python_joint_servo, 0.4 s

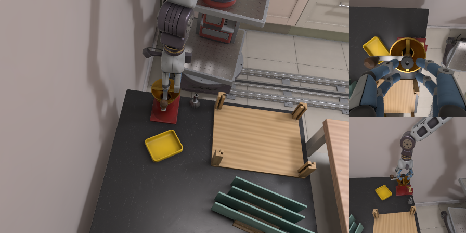R joints 5 33 105 1 42 162, 824 -45 186, 0 1 -100, -98 -22 -1, 34, tips 18 -25 146, 18 25 146, -18 25 147, -18 -25 147. Torso joints 413. Base. Camera 1398 95 929, -52 -11 -85, -29 96 6
arm.servo_j([0.086, 0.569, 1.836, 0.011, 0.734, 2.824])
arm.gripper.move(0.034)
arm.move_thumb(0.018, -0.025, 0.146)
arm.move_index(0.018, 0.025, 0.146)
arm.move_middle(-0.018, 0.025, 0.147)
arm.move_ring(-0.018, -0.025, 0.147)
torso.move(0.413)
base.move(0.000, 0.000, 0.000)

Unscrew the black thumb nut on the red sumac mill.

arm.servo_j([0.084, 0.572, 1.828, 0.010, 0.737, 2.940])
arm.move_thumb(0.018, -0.026, 0.146)
arm.move_index(0.018, 0.024, 0.147)
arm.move_middle(-0.018, 0.024, 0.146)
arm.move_ring(-0.018, -0.024, 0.146)
